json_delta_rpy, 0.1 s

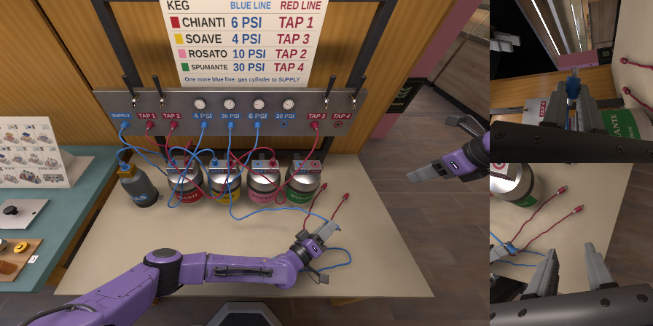R 455 -479 332, 31 15 -94, 42 -91 0, 38. L 389 -276 143, 60 -79 12, 36 13 -92, 17. Base. Head 1 48. Camera 129 0 738, 67 1 -74, 1 -100 0

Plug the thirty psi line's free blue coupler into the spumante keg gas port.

{"left": {"position": {"x": -7.7, "y": 4.3, "z": 19.4}, "rotation": {"roll": 1.3, "pitch": -5.0, "yaw": -2.0}, "grip": 0.00}}
